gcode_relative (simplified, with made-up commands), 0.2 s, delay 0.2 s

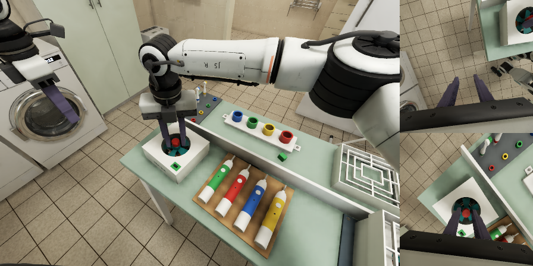R 457 99 925, -1 0 -100, 18 -98 0, 33. L 475 400 1004, 0 0 -100, -59 -81 0, 45. Base. Camera 148 5 1323, 66 4 -75, 7 -100 0

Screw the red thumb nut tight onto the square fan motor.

T1 G91 G1 X0.2 Y-0.2 Z0.3 A0.1 B-0.1 C1.6 S33.3
